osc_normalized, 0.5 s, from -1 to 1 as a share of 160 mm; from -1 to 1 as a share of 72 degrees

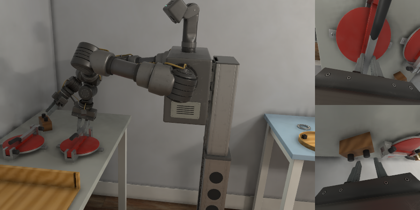R 806 -171 102, 58 41 -70, -58 82 0, 37. L 552 -2 89, 20 0 -98, 98 1 20, 19. Base. Camera 48 1264 688, 10 -94 -33, -99 -11 4

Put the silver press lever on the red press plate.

[0.000, 0.000, 0.000, 0.000, 0.000, 0.000, 0.32, -0.012, -0.004, -0.067, 0.004, -0.005, -0.007, 0.99, 0.000, 0.000, 0.000]
